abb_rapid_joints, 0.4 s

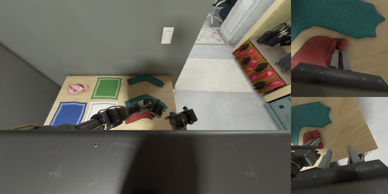R joints -12 -9 -6 113 72 -99 -46, 309 -187 862, 13 32 -94, -34 -87 -35, 50. L joints 29 -7 -69 63 -49 -73 86, 384 -67 801, 19 5 -98, -49 -86 -14, 9. Torso joints 935. Base. Head 0 62. Camera 114 0 1611, 47 0 -88, 0 -100 0
T_ROB_R: MoveAbsJ [-12.3,-8.9,-6.4,113.2,71.9,-98.7,-46.2], vmax, fine, tool0;
T_ROB_R: g_MoveTo 50.0;
T_ROB_L: MoveAbsJ [28.6,-7.3,-69.1,63.0,-49.3,-73.3,85.8], vmax, fine, tool0;
T_ROB_L: g_MoveTo 8.7;
Set_torso [934.7];
Set_base [0.0,0.0,0.0];
Set_head [0.1,62.0];

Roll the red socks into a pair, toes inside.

T_ROB_R: MoveAbsJ [-12.3,-8.8,-6.6,113.2,71.9,-98.7,-45.9], vmax, fine, tool0;
T_ROB_L: MoveAbsJ [28.2,-6.2,-67.1,64.5,-50.8,-72.3,85.6], vmax, fine, tool0;
T_ROB_L: g_MoveTo 6.9;
Set_base [0.2,0.0,0.0];
